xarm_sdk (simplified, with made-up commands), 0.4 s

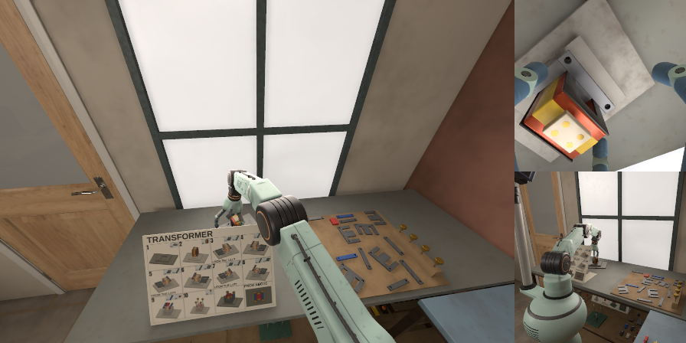R 640 256 77, -9 21 -97, 68 72 9, 108, tips 0 -62 147, 53 31 147, -54 31 147. Base. Camera 57 198 734, 84 -11 -53, -13 -99 0
arm.set_servo_cartesian([639.9, 255.6, 76.6, 174.6, -12.2, 137.8])
arm.set_gripper_position(649)
arm.move_thumb(0.0, -62.3, 146.7)
arm.move_index(53.5, 31.2, 146.7)
arm.move_middle(-54.2, 31.1, 146.7)
base.move(0.0, 0.0, 0.0)

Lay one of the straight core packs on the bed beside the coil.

arm.set_servo_cartesian([641.9, 238.8, 115.7, 175.1, -11.8, 135.3])
arm.set_gripper_position(648)
arm.move_index(53.0, 30.8, 146.5)
arm.move_middle(-54.1, 31.3, 146.7)
base.move(0.0, 0.1, 0.0)
